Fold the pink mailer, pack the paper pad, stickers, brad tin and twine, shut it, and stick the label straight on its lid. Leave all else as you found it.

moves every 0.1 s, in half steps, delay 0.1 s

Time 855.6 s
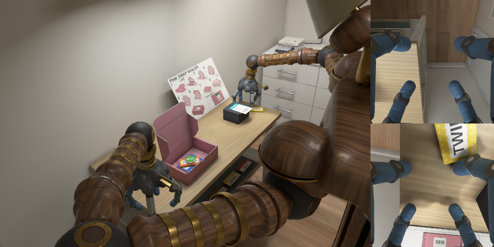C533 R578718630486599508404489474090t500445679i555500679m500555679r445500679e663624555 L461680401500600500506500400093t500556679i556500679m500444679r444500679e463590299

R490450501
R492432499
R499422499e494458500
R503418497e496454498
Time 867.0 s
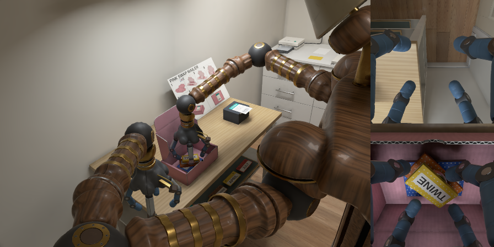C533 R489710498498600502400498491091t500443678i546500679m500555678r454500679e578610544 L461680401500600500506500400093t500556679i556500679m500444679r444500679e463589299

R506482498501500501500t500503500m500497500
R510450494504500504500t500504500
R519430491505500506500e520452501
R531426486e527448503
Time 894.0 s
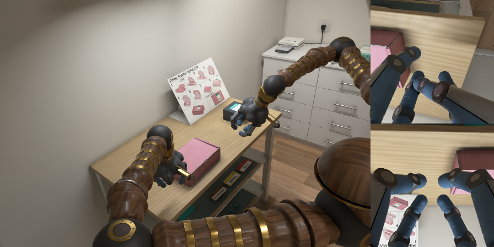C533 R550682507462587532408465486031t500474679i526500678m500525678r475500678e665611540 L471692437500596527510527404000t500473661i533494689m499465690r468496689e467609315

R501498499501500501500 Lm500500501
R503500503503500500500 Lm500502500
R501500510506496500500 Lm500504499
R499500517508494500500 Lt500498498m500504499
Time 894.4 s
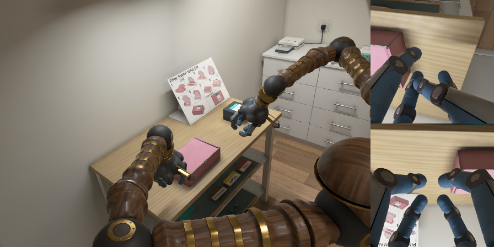C533 R550682508461586533408465484031t500474679i526500678m500525678r475500678e666611539 L471692437500596527510527404000t500473661i532495689m499463691r468497689e467609315

R499502525511492501500 Lt500497497m500505499
R500504533514488501500e516510499
R499504541517486501500e521514500
R499504547521484500500e518514500 Lm500504499
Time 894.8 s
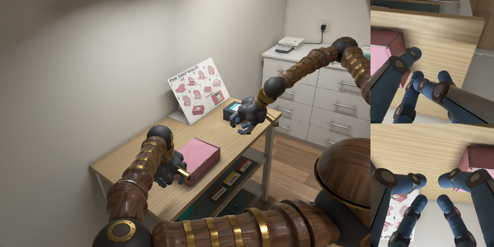C533 R549683516458582538410467473031t500474679i526500678m500525678r475500678e669612539 L471692437500596527510527404000t500473661i532495689m499464691r468497689e467609315

R500504551524480497500e520512498
R503504557527478497500e526512496 L501500499t500498498
R505504563531478496500e533516498 Lm500503499
R509502564536476495500e530514495
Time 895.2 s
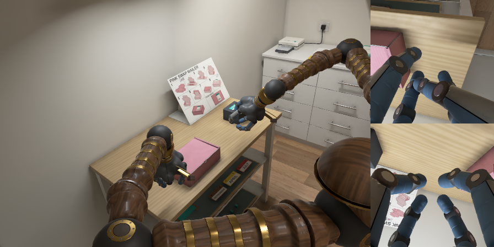C533 R549684529453575547415477453031t500474679i526500678m500525678r475500678e675615539 L471692437500596527510527404000t500473661i532495689m499465690r468497689e467609315

R512504567539474492500e532514493 Lt500499499
R516504569540474488500e534516493 Lm500501500
R519502569543472485500e539516492
R523502568548472484500e540518491 Lt500499499
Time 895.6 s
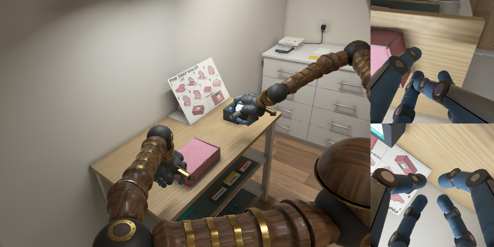C533 R552684545449563558426502433031t500474679i526500678m500525678r475500678e684617537 L471692437500596527510527404000t500473661i532495689m499464690r468497689e467609315

R526504565549472480500e543520491
R531504561551472476500e542518490 Lm500503499
R535504557554472473500e545520487
R537504553554472470500e546522486 Lm500503500
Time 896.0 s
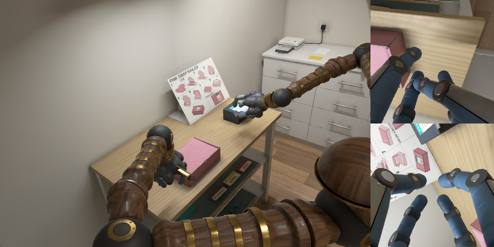C533 R558685559445548568446541427031t500474679i526500678m500525678r475500678e694620534 L471692437500596527510527404000t500473661i532495689m499465690r468497689e467609315

R538506549553472469500e545518484 Lm500502500
R540506542554474468500e543516485 Le498502507
R542510532554474465500e542524481 Lm500504499
R541512525553476463500e542524481 Lm500504499
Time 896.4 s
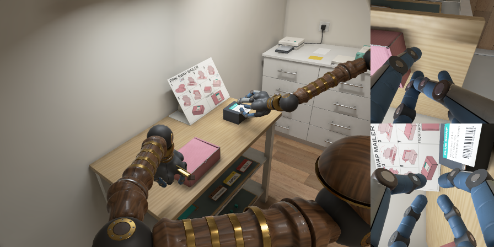C533 R566687569440534573476579443031t500474679i526500678m500525678r475500678e704624530 L472692437500596527510527404000t500473661i532495689m499464690r468497689e467609315

R540510521553476463500e538516482
R542516514552478462500e536518481 Le498502504
R541516509550480463500e538518479 Le498504504
R539516505546480464500e534518478
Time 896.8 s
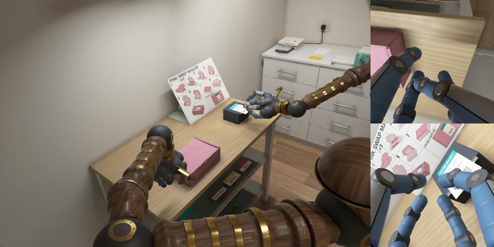C533 R575690573436523573510597478031t500474679i526500678m500525678r475500678e713627525 L471692437500596527510527404000t500473661i532495689m499465690r468497689e467609315

R537518499544480466500e532514479 Lt500499499e498502504
R536520495543482467500e528516480 Lm500502499
R532522493539484468500e525512483
R529518490536486471500e524508484 Lt500499499
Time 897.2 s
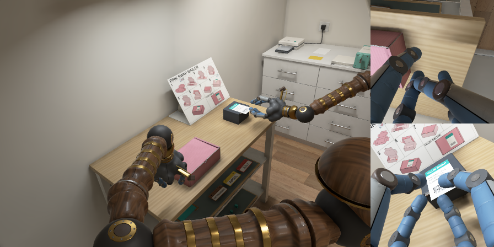C533 R582694572431517571536593512031t500474679i526500678m500525678r475500678e720629520 L472692437500596527510527404000t500473661i532495689m499465690r468497689e467609315

R528518489533488473500e519510485
R525518489530488476500e519510485
R520514490524490479500e518508487 Lt500499499m500502500
R518512490521492481500e512510489
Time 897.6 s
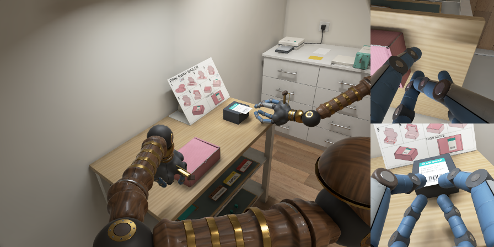C533 R588698570428515568550579535031t500474679i526500678m500525678r475500678e725631517 L472692437500596527510527404000t500473661i532495689m499465690r468497689e467609315

R512510489516492485500e507504493
R509508492513494491500e507502496
R507504493509496495500e503504497
R504500496e500502500
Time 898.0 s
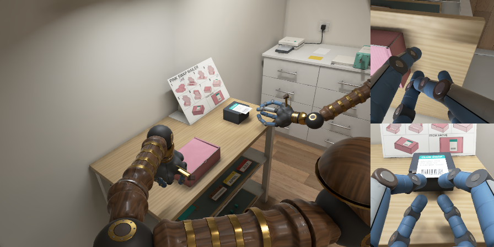C533 R589700569426514566554571546031t500474679i526500678m500525678r475500678e727632515 L471692437500596527510527404000t500473661i532495689m499465690r468497689e467609315

R503498497501500499500e499500501
hold
hold
hold
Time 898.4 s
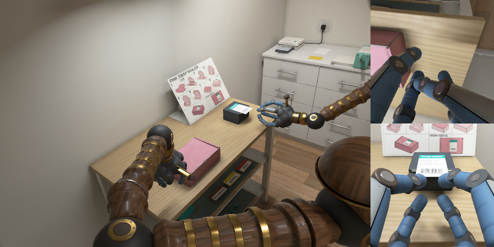C533 R590700568427514566555570546031t500474679i526500678m500525678r475500678e728632515 L471692437500596527510527404000t500473661i532495689m499465690r468497689e467609315

hold
hold
R499498499
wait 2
R500496497
hold
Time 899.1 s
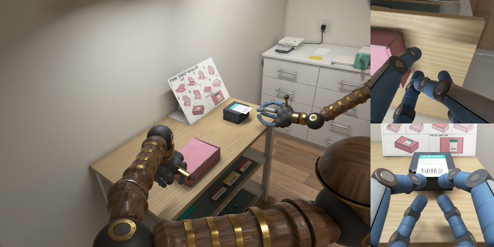C533 R589700568427514566555570546031t500474679i526500678m500525678r475500678e727632515 L471692437500596527510527404000t500473661i532495689m499465690r468497689e467609315

R499498499
R479512519500498500500
R455526546
R448524550500498500500
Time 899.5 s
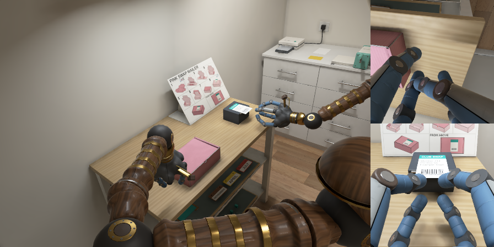C533 R585703573426514566554570547031t500474679i526500678m500525678r475500678e723635518 L472692437500596527510527404000t500473661i532495689m499465690r468497689e467609315

R457510539
R467500529
R470496524
R481496515
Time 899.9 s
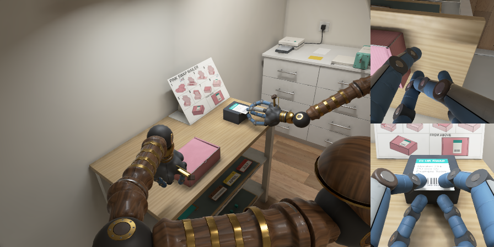C533 R576705581425514565554570547031t500474679i526500678m500525678r475500678e715637524 L472692437500596527510527404000t500473661i532495689m499465690r468497689e467609315

R493498504
hold
Rt500501500i499500500m500499500
Rt500505500i496500500m500496500r504500500
hold
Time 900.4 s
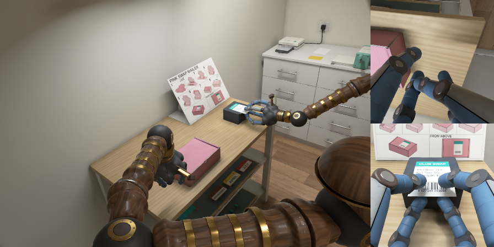C533 R575705582426514565554570547031t500475679i526500678m500525678r475500678e714637524 L472692437500596527510527404000t500473661i532495689m499465690r468497689e467609315

Rt500505500i496500500m500496500
Rt500505500i496500500m500496500r504500500
Rt500505500i496500500m500496500r504500500
Rt500505500i496500500m500496500r504500500
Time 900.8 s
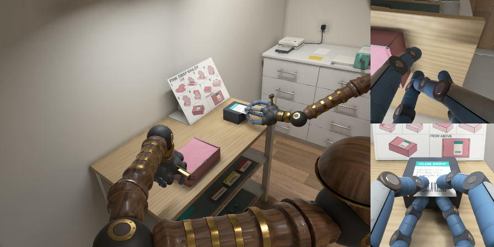C533 R575705582426514565554570547019t500481679i521500679m500520679r479500679e714637524 L471692437500596527510527404000t500473661i532495689m499465690r468497689e467609315

Rt500505500i495500500m500495500r504500500
Rt500505500i495500500m500495500r504500500
Rt500505500i495500500m500495500r504500500
Rt500505500i495500500m500495500r505500500
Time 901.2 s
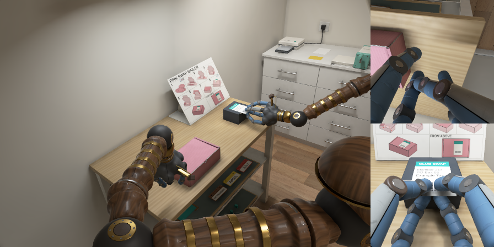C533 R575705582426514565554570547008t500487679i516500679m500515679r484500679e714637524 L471692437500596527510527404000t500473661i532495689m499465690r468497689e467609315

Rt500505500i495500500m500495500r505500500
Rt500500499i494500500m500494499r505500500
Ri494500499m500499499r501500500
Rt500504498i496500498m500496498r502500499
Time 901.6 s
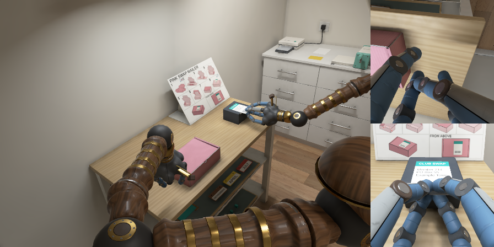C533 R575705582426514566554570547005t500488680i512500680m500513680r487500680e714637524 L472692437500596527510527404000t500473661i532495689m499465690r468497689e467609315

Rt500508497i493500495m500493496r506500496
Rt500511496i489500493m500488494r511499494
hold
hold
hold
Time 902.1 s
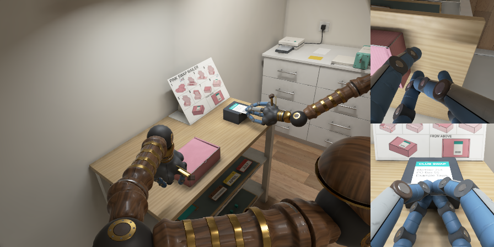C533 R575705582426514565554570547002t500491680i511501679m500512680r488501679e714637524 L471692437500596527510527404000t500473661i532495689m499465690r468497689e467609315

R491480508496500496500t500507496i491499495m500490495r508499496 L495494507497516503500
R481462517491500490500t500506497i493499496m500492496r507499497 L491492514494530505500
R470454524489500488500t500507496i492499495m501492496r507500496 L488490516493534504500
R469458522488500487500i492499496 L486492518493536504500
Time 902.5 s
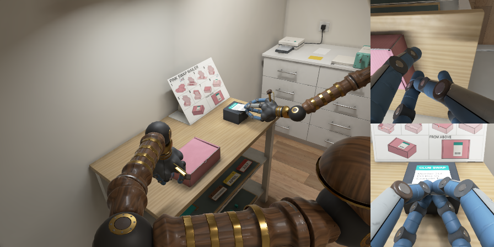C533 R572699585426521564558569543001t500490680i512501679m500512680r488501679e708625528 L470691440502597523492523403000t500473661i532495689m499465690r468497689e466609320

R473458521487500485500m500493496 L489490518494536505500
R473456521489500485500m500492496 L491488516494536505500
R473456521489500485500i491499495m500491495r508499496 L489488515494536505500e496496541
R472458523487500485500i492499495m500492496r507499496 L491490516493536507500e498492542
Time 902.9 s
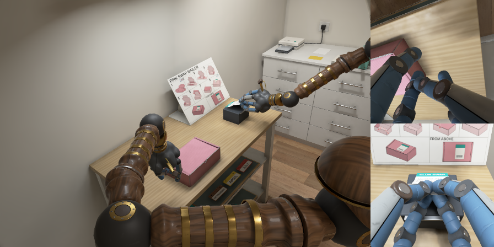C533 R565691590429535562565566537001t500491680i511501679m500512680r488501679e697603531 L467689444505598517465518408000t500473661i532495689m499465690r468497689e465609327

R473458524488500487500e439416498 L489490515493534507500e498494545
R475456523489500488500i491499495m500491495r508499496e448432496 L491490516494534505500e498498542
R475456520491500490500i492499496m500492496r507499496e455442495 L489490518494536505500e498498542
R478454517493500490500i491499495m500491495r508499496e456448493 L491490516494536505500
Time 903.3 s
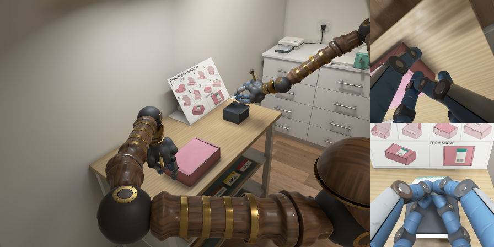C533 R560683596433546558571563532001t500491680i512501679m500512679r488501679e687587529 L465687448504599511441511420000t500473661i532495689m499465690r468497689e465608336

R482452513495502491500i492499496m500493496r507499497e468456491 L492490518494534505500
R490452507e479464489 L491490516493534507500
R496468501499500499500e489480494 L491490516493536507500
Re493496501 L491490516494536505500
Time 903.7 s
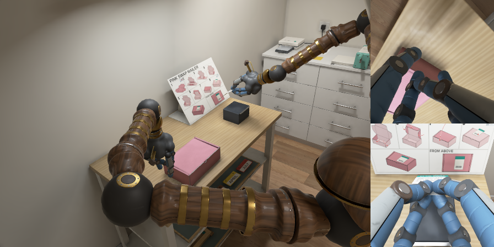C533 R557674598435550557573561530001t500491680i512501679m499512679r488501679e683579527 L462685452503600505421505439000t500473661i532495689m499465690r468497689e465606344

L492490518494534505500
L492492515494532505500
L495494507496520504500
hold
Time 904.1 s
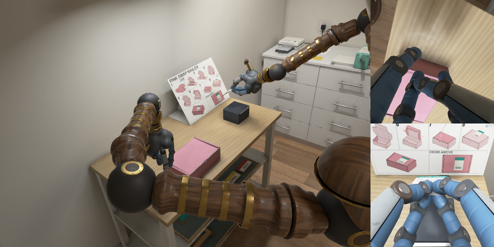C533 R557674598435550557573561530002t500491680i512501679m499512679r488501679e683579527 L461683455500600500409500458000t500473661i532495689m499465690r468497689e466606350

hold
hold
hold
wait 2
L499500496
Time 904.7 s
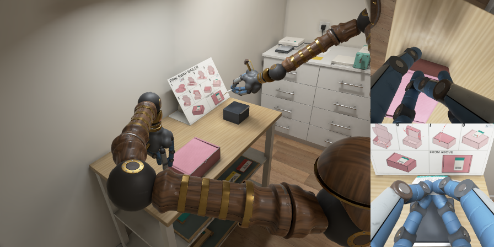C533 R557674598435550557573561530002t500491680i512501679m499512679r488501679e683579527 L461683455500600500409500458000t500473661i532495689m499465690r468497689e466606350

hold
L499498496
hold
hold
R520494463508500509500t499507496m501494497r507500496 L500498508500516500500
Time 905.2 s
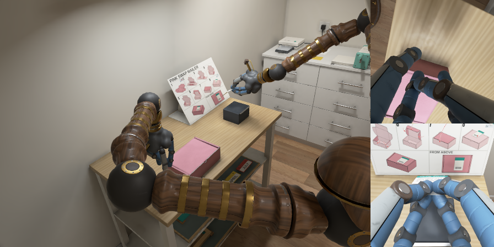C533 R557674598435550557573561530002t500491680i512501679m499512679r488501679e683579527 L460683455500600500409500458000t500473661i532495689m499465690r468497689e466606350

R534490424515500516500 L496498520500532497500
R512490409515500516500t499508495m500493496 L497498524500538497500e502514536
R470496406509498510500t499508495i490499495m500492496r508500495 L494498524500538500500e504508534
R447504405505498506500t499509495i490499494m500491495r509500495 L490502525500536500500e504512534
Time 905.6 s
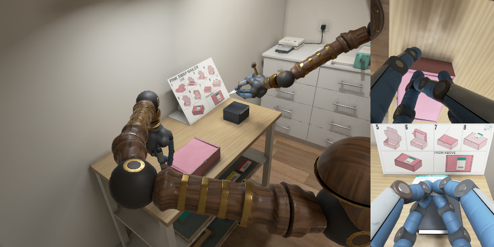C533 R559673583431539561568565535001t500491679i512501679m500512680r488501679e694589528 L460683459501600499402501479000t500473661i532495689m499465690r468497689e466608356

R442506405505500506500t499508496i491499495m500492496r508500496 L489502523500536497500e504514534
R447504405505500506500t499507497i493499496m500494497r506500497 L493500522500538497500e505510533
R450502405504500507500t499507496i492499496m500493497r507500497 L496496522501538499500
R450502405505498506500t499507496i493499496m501494497 L497496524501536501500
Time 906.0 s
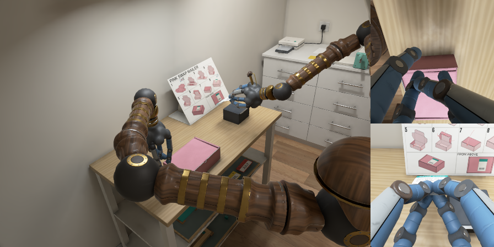C533 R547674563429534562565566538001t500491680i511501679m499512680r488501679e684596533 L458684465503600499400503508000t500473661i532495689m499465690r468497689e467610362

R449504407504498504500t499507496 L494498524500536500500
R447504408504500504500 L493500525501536499500
R446504406504500504500 L493500522501536499500e508508536
R447504405505500506500 L494498524501536499500e511502539
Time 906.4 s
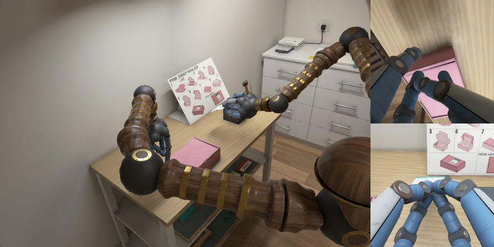C533 R536675543428530562562568540001t500491679i512501679m500512680r488501679e667604538 L456684471503600498406504535000t500473661i532495689m499465690r468497689e468612369

R448504407505500506500t499507496 L494496524500536500500
R450504408504500504500t499507496i492499496m500493497r507499496 L494498524500538500500
R449504407504498504500t499507496 L495498521501534499500
R448504407505498506500t499507496 L499500511501520499500
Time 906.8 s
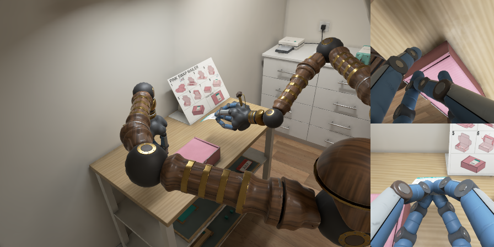C533 R524676523426525563559569542002t500491679i512501679m500512680r488501679e645614540 L455683476504600497420505560000t500473661i532495689m499465690r468497689e470613376

R447504408505500506500t499507496 L501498501500506500500
R448504407504500504500t499507496
R448508409504500504500
R448528423500500500500
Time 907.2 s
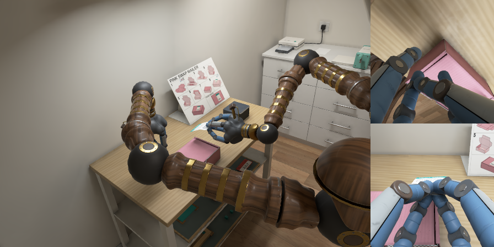C533 R513677503425520563556569545001t500491679i512501679m500512680r488501679e620624535 L455683477504600496424505564000t500473661i532495689m499465690r468497689e471613376

R449548441495500494500 L504500504
R461560465491500490500 L527502533
R474562483491500490500 L552502561e526502565
R490554495493498493500t499508496i491499495m500492496r508500496 L564502574e534500577
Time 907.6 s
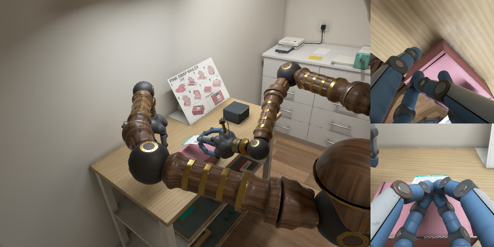C533 R502688492427527563560568542001t500491679i512501679m500512680r488501679e607634529 L458684482505600497424506564000t500473661i532495689m499465690r468497689e473614383

R501538499497498497500t499508495i490499494m500491495r509500495 L564502577e539506583
R504518499t499509495 L564504574
R501504499t499507496i492499496m500494496r506500496 L561504571
L560504573
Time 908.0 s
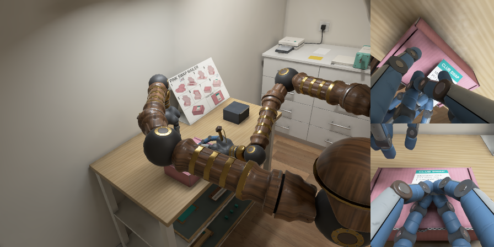C533 R502696492427529562561568541001t500491679i511501679m500512680r488501679e607637529 L471685499504600496423506564000t500473661i532495689m499465690r468497689e482615399

L556504568e553510574
Rt500506497m500493497r507499497 L536502540e536502549
L513498512
hold
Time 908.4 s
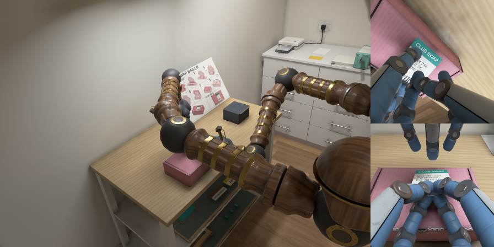C533 R502696492427529562561568541002t500491679i511501679m499513680r488501679e607636529 L481686511504600496423506564000t500473661i532495689m499465690r468497689e489615409

hold
Rm501493496
hold
hold
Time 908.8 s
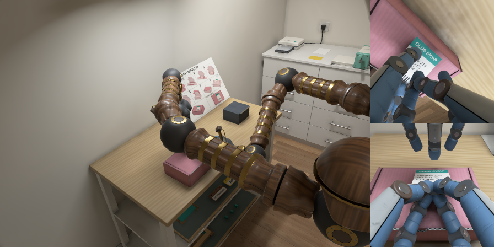C533 R502696492427529562561568541002t500491680i512501680m500512680r488501679e607636529 L481686511504600497423505564000t500473661i532495689m499465690r468497689e488615409

R503500500
hold
R501498499
hold
R500498497
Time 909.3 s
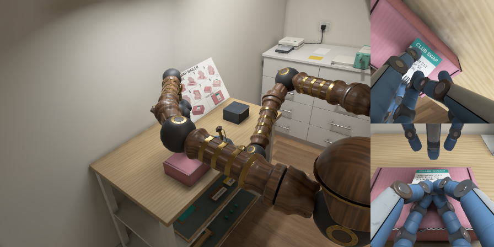C533 R502696492427529562561568541002t500491680i512501680m500512680r488501679e607636529 L481686511504600497423505564000t500473661i532495689m499465690r468497689e488615409

R502498496
R505498490
R505498490
hold
hold
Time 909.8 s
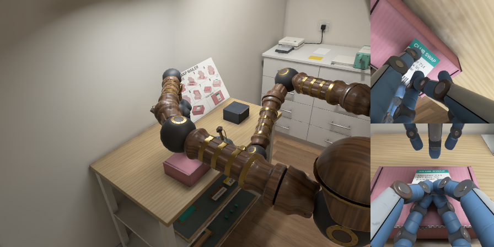C533 R502696491427529562561568541002t500491680i512501680m500512680r488501679e606637529 L481686511504600497423505564000t500473661i532495689m499465690r468497689e488615409

L521524478
Rt500507496m501494497r506498497 L540548464
L530548470
R502498496 L509532489
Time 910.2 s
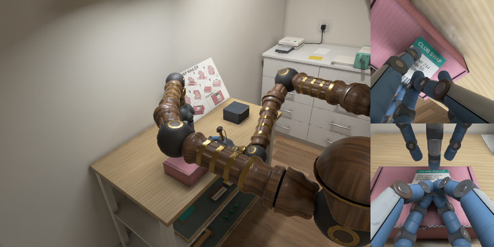C533 R502696491427529562561568541002t500491680i512501680m500512680r488501679e606637529 L486693506504600497423505564000t500473661i532495689m499465690r468497689e484619403

L501528499e505516506
L501528499m500503500
L501528499m500502500
Rt500508495i491499495m501492496r507498496 L503530497
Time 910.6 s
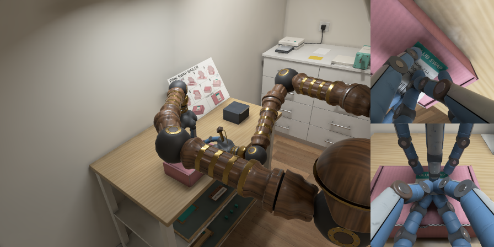C533 R503696491427529562561568541002t500491680i511501679m499512680r488501679e606637529 L486699506504600497423505564000t500474662i532495689m499469689r468497689e484622404

Rt500509495i490499494r508498495 L504526496t500498498m500498500
Rt500507496i493499496m501494497r506498497 Lt500499498i500501500m500498500
Lm500497500r501500500
Lm500499500
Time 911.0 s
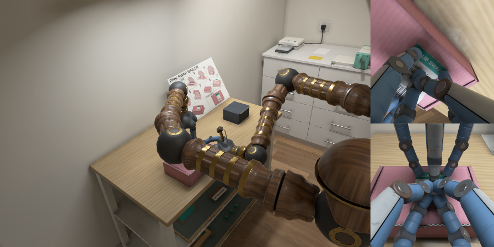C533 R503696491427529562561568541002t500491679i511501679m499512680r488501679e606637529 L486699506504600497423505564000t500475662i532494689m499469689r468496689e484622404

Rm502494497 Lt500498498i499501500m500497501
Lm500496501
Rt500506497i494499497m501495498r504498498
Rt500502499i498500499m500498499r501499499 Lm500497501
Rt500499500i501500500m500501500r499500500 Li500502501m500496501
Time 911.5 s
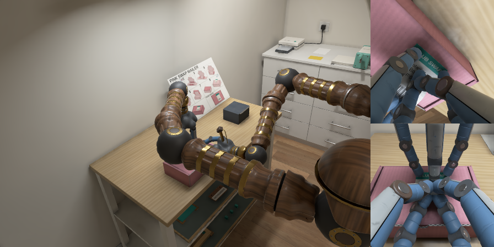C533 R503696491427529562561568541002t500490680i512501679m499512680r488501679e606637529 L486699506503600497423505564000t500475661i532494689m499469689r468496689e484622404

Rt500499500i501500500m500502500r499500500 Lt500499499
Rt500498500i502500500m500503500r498500500 Lm500497501r500501500
Rt500498500i502500500m500503500r498500500 Li496502499
Rt500493499i505500499m501507500r494500499 Li494502498
